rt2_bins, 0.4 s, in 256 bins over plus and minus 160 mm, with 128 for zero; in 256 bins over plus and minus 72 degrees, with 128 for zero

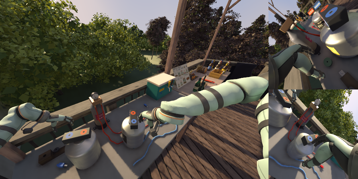R 379 -142 273, 0 0 -100, 93 36 0, 63, tips 12 1 104, 20 77 105, 5 77 106. L 542 324 170, -1 -1 -100, -41 91 0, 70, tips 13 2 105, 20 -81 106, 5 -81 105. Base. Camera 113 -19 667, 83 -19 -53, -21 -98 1

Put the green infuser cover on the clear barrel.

0 128 128 128 128 128 128 55 128 128 128 128 128 128 128 128 128 139 104 66 128 128 126 31 128 128 128 128 128 128 128 128 128 128 128 128
